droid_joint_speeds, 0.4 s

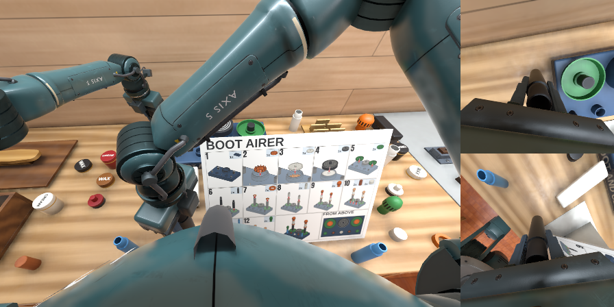R joints 120 -10 -113 111 -68 56 39, 257 87 155, 1 -1 -100, 93 -37 1, 34. L joints 88 26 -101 50 -84 68 1, 652 235 107, 18 -7 -98, -38 -93 0, 35. Torso joints 386. Base. Head -3 49. Camera 107 -5 530, 65 -4 -76, -6 -100 0

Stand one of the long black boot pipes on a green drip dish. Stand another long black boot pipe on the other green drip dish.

[0.27, 0.36, 0.43, -0.10, 0.44, 0.52, -0.25, 0.73, 0.00, 0.00, 0.00, 0.00, 0.00, 0.00, 0.00, 0.71, 0.000, 0.000, 0.000, 0.000, 0.00, 0.00]
